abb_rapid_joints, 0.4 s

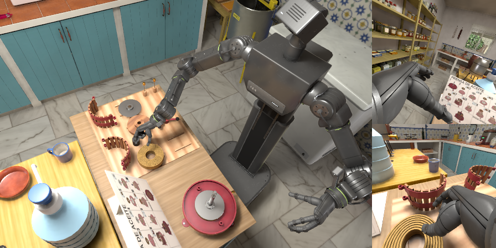R joints 20 46 -36 99 10 -57 111, 580 -295 902, 48 39 -79, 58 -81 -5, 29, tips 12 11 104, 12 68 105, 6 36 62, -8 33 56, -18 32 50. L joints -1 53 31 125 71 -61 64, 486 345 1217, 49 -73 -49, -86 -49 -12, 81, tips 13 10 103, 18 -89 104, 3 -89 105, -11 -90 102, -24 -88 86. Torso joints 807. Base. Camera 913 269 1960, -44 -39 -81, -73 68 6
T_ROB_R: MoveAbsJ [20.0,46.1,-35.7,98.7,9.5,-56.8,111.5], vmax, fine, tool0;
T_ROB_R: g_MoveTo 28.6;
T_ROB_R: Set_thumb [12.3,10.9,104.1];
T_ROB_R: Set_index [12.4,68.0,105.5];
T_ROB_R: Set_middle [5.6,36.2,62.2];
T_ROB_R: Set_ring [-8.2,33.4,55.9];
T_ROB_R: Set_little [-17.6,32.5,49.8];
T_ROB_L: MoveAbsJ [-0.9,52.5,31.4,125.1,70.6,-61.0,64.2], vmax, fine, tool0;
T_ROB_L: g_MoveTo 80.6;
T_ROB_L: Set_thumb [12.6,10.3,103.3];
T_ROB_L: Set_index [17.8,-89.0,104.3];
T_ROB_L: Set_middle [3.3,-89.5,105.3];
T_ROB_L: Set_ring [-10.6,-90.1,102.1];
T_ROB_L: Set_little [-23.6,-87.9,85.7];
Set_torso [806.8];
Set_base [0.0,0.0,0.0];

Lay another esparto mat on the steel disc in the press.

T_ROB_R: MoveAbsJ [21.6,39.7,-37.6,88.9,5.7,-52.0,110.9], vmax, fine, tool0;
T_ROB_R: g_MoveTo 31.6;
T_ROB_R: Set_thumb [12.3,8.9,104.1];
T_ROB_R: Set_index [12.4,69.7,105.4];
T_ROB_R: Set_middle [5.6,36.2,62.0];
T_ROB_R: Set_ring [-8.3,33.9,55.6];
T_ROB_R: Set_little [-17.4,32.5,49.0];
Set_base [-0.1,-0.1,0.0];
